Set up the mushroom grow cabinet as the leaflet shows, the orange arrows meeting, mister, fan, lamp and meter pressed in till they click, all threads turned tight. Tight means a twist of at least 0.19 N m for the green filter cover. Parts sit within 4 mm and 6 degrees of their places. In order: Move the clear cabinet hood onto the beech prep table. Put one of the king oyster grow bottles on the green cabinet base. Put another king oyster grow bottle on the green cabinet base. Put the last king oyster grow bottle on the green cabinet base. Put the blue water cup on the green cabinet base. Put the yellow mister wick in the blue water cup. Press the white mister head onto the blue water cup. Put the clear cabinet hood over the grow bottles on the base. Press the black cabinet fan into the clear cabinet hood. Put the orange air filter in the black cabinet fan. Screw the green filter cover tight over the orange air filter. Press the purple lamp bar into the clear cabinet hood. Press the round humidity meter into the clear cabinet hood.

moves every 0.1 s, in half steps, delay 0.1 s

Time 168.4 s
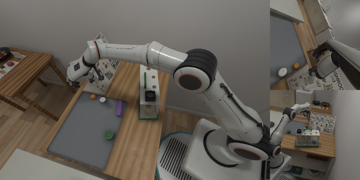C555 R414649367486595529405496468060t521526677i533607678m509607678r486557594l470556585e541567312

R502528502
hold
hold
hold
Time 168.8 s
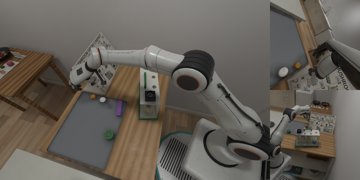C555 R413654367484594530406495467060t521526677i533607678m509607678r486557594l470556585e540568312

hold
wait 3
R504518501t500502500m500499500
R504542501t500508499i500498500m500497499r500500499l501500499
R502568502t500503500m500497500r499500500l501500500
